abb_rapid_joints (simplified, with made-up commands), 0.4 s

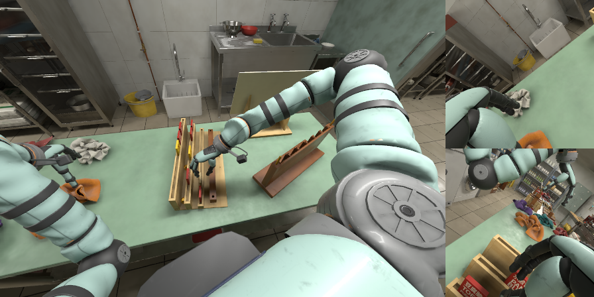R joints 94 73 -113 124 -56 15 139, 365 -121 149, -14 21 -97, 36 92 15, 22, tips 13 22 105, 20 57 106, 5 57 105. L joints 43 -10 15 122 55 -159 59, 484 200 238, 0 0 -100, -100 0 0, 81, tips 13 10 103, 18 -89 104, 3 -90 105. Torso joints 281. Base. Head -29 46. Camera 109 -39 604, 55 -33 -77, -48 -88 4
T_ROB_R: MoveAbsJ [94.1,73.2,-112.6,124.2,-55.7,14.6,139.0], v10, fine, tool0;
T_ROB_R: g_MoveTo 22.3;
T_ROB_R: Set_thumb [13.1,21.6,104.9];
T_ROB_R: Set_index [20.2,56.5,105.7];
T_ROB_R: Set_middle [5.0,56.6,105.4];
T_ROB_L: MoveAbsJ [42.8,-9.5,15.0,121.8,54.9,-159.5,59.1], v10, fine, tool0;
T_ROB_L: g_MoveTo 80.6;
T_ROB_L: Set_thumb [12.7,10.3,103.3];
T_ROB_L: Set_index [17.8,-89.0,104.3];
T_ROB_L: Set_middle [3.4,-89.5,105.2];
Set_torso [280.7];
Set_base [0.0,0.0,0.0];
Set_head [-28.6,45.8];

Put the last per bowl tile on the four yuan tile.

T_ROB_R: MoveAbsJ [84.1,66.7,-108.3,114.7,-53.7,11.8,135.3], v150, fine, tool0;
T_ROB_R: g_MoveTo 21.9;
T_ROB_R: Set_thumb [13.2,21.3,104.9];
T_ROB_R: Set_index [20.6,56.7,105.7];
T_ROB_L: MoveAbsJ [42.8,-9.7,15.2,122.0,55.0,-159.7,59.1], v10, fine, tool0;
Set_base [0.2,0.2,0.0];
